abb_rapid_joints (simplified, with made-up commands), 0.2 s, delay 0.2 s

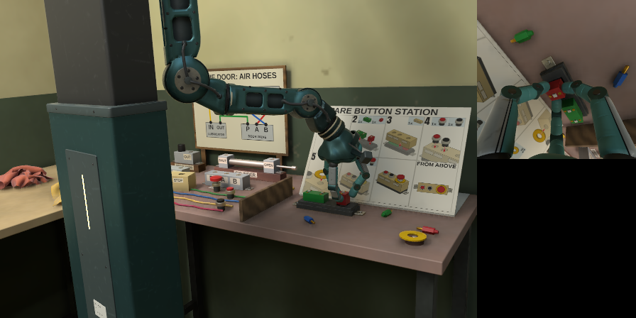R joints 33 -7 90 -7 -38 -156, 378 -173 46, 19 6 -98, -65 76 -8, 23, tips 0 -22 151, 16 9 151, -17 10 152. Torso joints 789. Base. Camera -522 -747 366, 68 70 -21, 71 -71 -6
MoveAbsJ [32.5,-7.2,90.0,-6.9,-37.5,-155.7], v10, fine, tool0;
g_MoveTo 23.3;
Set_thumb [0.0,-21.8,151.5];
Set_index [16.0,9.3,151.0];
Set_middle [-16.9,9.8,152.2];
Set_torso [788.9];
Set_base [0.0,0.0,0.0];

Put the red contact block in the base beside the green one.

MoveAbsJ [32.1,-6.8,87.4,-8.4,-35.6,-153.7], v60, fine, tool0;
g_MoveTo 8.1;
Set_thumb [0.0,-14.5,148.4];
Set_index [10.3,4.4,147.9];
Set_middle [-9.5,1.5,147.8];
